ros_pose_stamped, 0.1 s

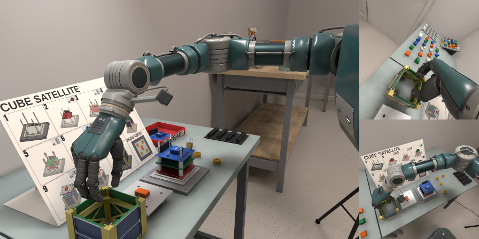R 541 190 124, 0 0 -100, 22 97 0, 38, tips 15 20 124, 24 73 125, 6 73 125, -10 40 66, -21 39 59. Base. Camera 269 620 420, 26 -91 -31, -96 -27 -1
pose: {position: {x: 0.5411, y: 0.1903, z: 0.1243}, orientation: {x: 0.112, y: 0.994, z: 0.001, w: 0.002}}
gripper: {position: 0.0376}
thumb: {thumb_x: 0.0154, thumb_y: 0.0203, thumb_z: 0.1241}
index: {index_x: 0.0236, index_y: 0.0730, index_z: 0.1250}
middle: {middle_x: 0.0063, middle_y: 0.0729, middle_z: 0.1252}
ring: {ring_x: -0.0099, ring_y: 0.0399, ring_z: 0.0660}
little: {little_x: -0.0212, little_y: 0.0389, little_z: 0.0593}
base: {forward: 0.0000, left: 0.0000, turn_left: 0.000}

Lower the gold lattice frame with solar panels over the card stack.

pose: {position: {x: 0.5410, y: 0.1903, z: 0.1246}, orientation: {x: 0.112, y: 0.994, z: 0.002, w: 0.002}}
gripper: {position: 0.0386}
thumb: {thumb_x: 0.0153, thumb_y: 0.0194, thumb_z: 0.1241}
index: {index_x: 0.0236, index_y: 0.0746, index_z: 0.1250}
middle: {middle_x: 0.0063, middle_y: 0.0734, middle_z: 0.1252}
ring: {ring_x: -0.0099, ring_y: 0.0399, ring_z: 0.0662}
little: {little_x: -0.0212, little_y: 0.0388, little_z: 0.0585}
base: {forward: 0.0001, left: 0.0000, turn_left: 0.001}
